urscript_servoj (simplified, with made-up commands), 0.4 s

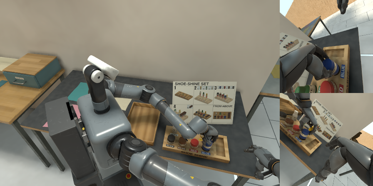R joints 67 83 -90 61 -19 63 87, 614 -415 175, 9 15 -98, 51 84 17, 96, tips 17 -13 122, 29 106 123, 6 107 125, -18 107 121. L joints 72 5 -75 78 33 -83 87, 562 -201 103, -1 -1 -100, -100 4 1, 38, tips 16 -19 124, 26 -74 125, 6 -73 125, -14 -42 56. Torso joints 635. Base. Camera -29 -545 994, 33 68 -66, 89 -46 -3
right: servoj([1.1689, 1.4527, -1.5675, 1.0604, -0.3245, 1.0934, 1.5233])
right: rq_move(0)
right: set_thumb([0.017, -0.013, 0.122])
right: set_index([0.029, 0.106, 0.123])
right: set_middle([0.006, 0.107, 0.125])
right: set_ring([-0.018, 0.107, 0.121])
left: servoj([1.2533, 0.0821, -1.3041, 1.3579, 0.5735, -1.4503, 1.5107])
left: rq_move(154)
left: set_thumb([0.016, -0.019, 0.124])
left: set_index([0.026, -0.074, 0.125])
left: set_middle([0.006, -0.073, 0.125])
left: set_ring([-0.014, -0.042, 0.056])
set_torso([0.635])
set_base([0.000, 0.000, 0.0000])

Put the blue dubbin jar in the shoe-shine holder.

right: servoj([1.1690, 1.4533, -1.5674, 1.0616, -0.3248, 1.0929, 1.5236])
left: servoj([1.2418, 0.0758, -1.3214, 1.3479, 0.5549, -1.4378, 1.5206])
left: rq_move(192)
left: set_thumb([0.019, -0.036, 0.121])
left: set_index([0.026, -0.065, 0.124])
left: set_middle([0.006, -0.066, 0.123])
left: set_ring([-0.013, -0.043, 0.056])
set_base([0.000, 0.000, 0.0002])
